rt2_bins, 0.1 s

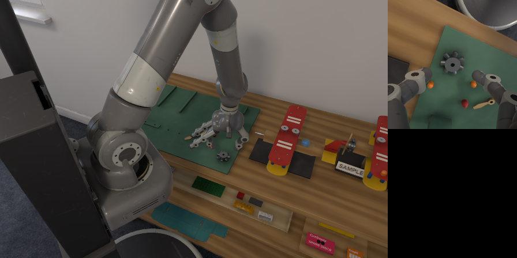R 464 74 843, -2 2 -100, -77 63 3, 67, tips 0 -47 176, 30 125 156, 0 44 178, -30 124 157. Base. Camera -50 -518 1636, 40 63 -67, 84 -55 -2

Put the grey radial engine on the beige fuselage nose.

0 128 128 126 128 128 128 142 128 128 128 128 128 128 128 128 128 128 128 128 128 128 128
